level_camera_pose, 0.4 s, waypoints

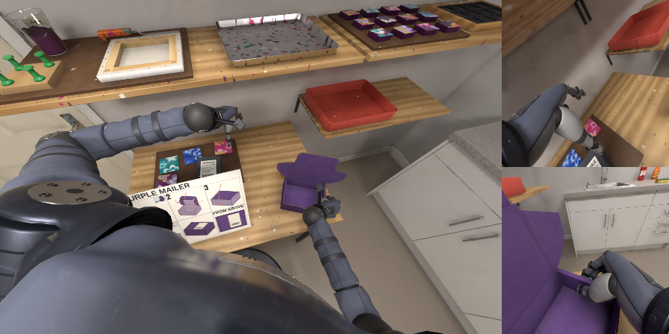R 337 738 291, 7 77 64, 99 0 -10, 5, tips 16 35 125, 21 56 125, 4 55 125, -12 53 122, -28 53 110. L -63 469 458, 13 98 16, -28 19 -94, 96, tips 15 12 123, 23 -106 124, 6 -106 125, -10 -40 66, -21 -39 60. Base. Head 22 58. Camera 795, 0 85 53, 100 0 0
R584685323507577564599500490005t500500500i500500500m500500500r500500500l500500500 L484617364513598516472519406096t500500500i500500500m500500500r500500500l500500500 B500500500 E500500

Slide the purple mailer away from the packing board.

R584682322507577564599500490013t500495500i500505500m500505500r500505500l500505500 L478634373513598515477518404096i499500500r500500501
